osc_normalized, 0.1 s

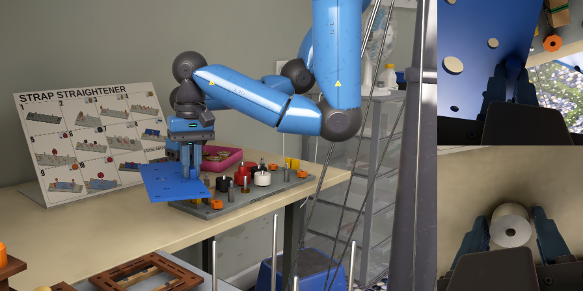R 481 89 5, 0 0 -100, -28 -96 0, 53. L 335 292 105, 0 0 -100, -73 -68 0, 13. Base. Camera -185 1143 404, 46 -86 -24, -88 -47 0

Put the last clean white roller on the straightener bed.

[0.002, 0.002, -0.004, 0.000, 0.000, 0.000, 0.72, 0.000, 0.000, 0.000, 0.000, 0.000, 0.000, 1.00, 0.000, 0.000, 0.000]
